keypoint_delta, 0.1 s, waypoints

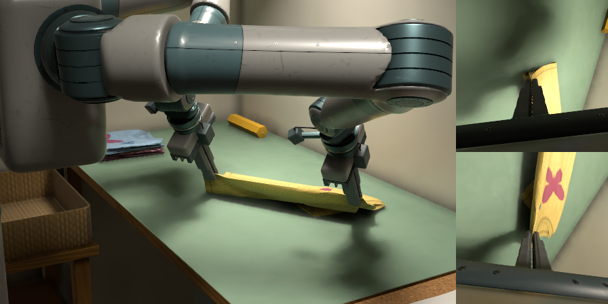R 259 495 1320, 28 82 51, 38 -58 72, 4. L -38 495 1478, 27 82 51, 38 -58 72, 3. Base. Camera 1332, 0 29 96, 100 0 0

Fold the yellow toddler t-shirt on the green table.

R490516481507491513503494505 L488520477506487512511484521 B500500500
